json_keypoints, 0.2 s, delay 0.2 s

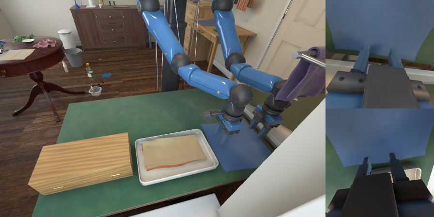R 680 -25 54, 0 0 -100, 100 -5 0, 45. L 690 150 54, 0 0 -100, -100 5 0, 45. Base. Camera 998 -385 569, -71 21 -67, 25 97 3
{"right": {"points": [680.7, -24.9, 174.0, 648.0, -23.4, 54.1, 712.9, -26.5, 54.0]}, "left": {"points": [690.3, 150.2, 174.3, 657.7, 152.0, 54.3, 722.7, 148.7, 54.3]}, "base": [0.0, 0.0, 0.000]}

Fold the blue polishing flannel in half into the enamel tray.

{"right": {"points": [683.2, -23.8, 139.4, 650.6, -22.0, 19.5, 715.5, -25.8, 19.4]}, "left": {"points": [694.9, 151.0, 139.3, 662.1, 153.2, 19.4, 727.0, 149.3, 19.2]}, "base": [0.0, 0.1, 0.000]}
